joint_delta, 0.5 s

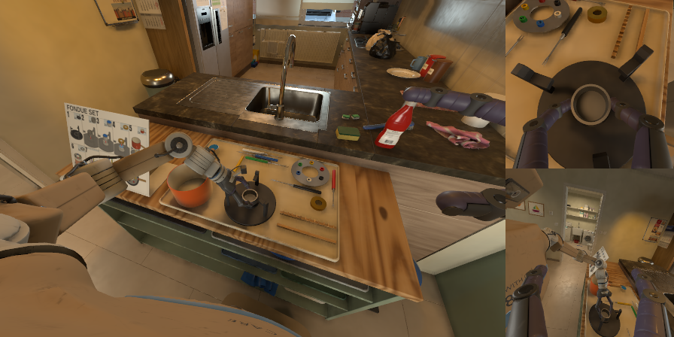R joints 121 66 -108 130 5 31 -172, 289 -77 487, -6 100 -7, 99 7 13, 126, tips 0 -74 146, 0 74 147. L joints 45 42 -48 92 -65 -12 142, 448 191 46, 26 -54 -80, -90 -44 0, 51, tips 0 36 146, 0 -32 146. Torso joints 533. Base. Head 22 45. Camera 94 30 585, 65 27 -71, 38 -93 0

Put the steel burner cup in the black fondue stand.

L508498499495493505499485t500486497i500521495 B500500500 E500499
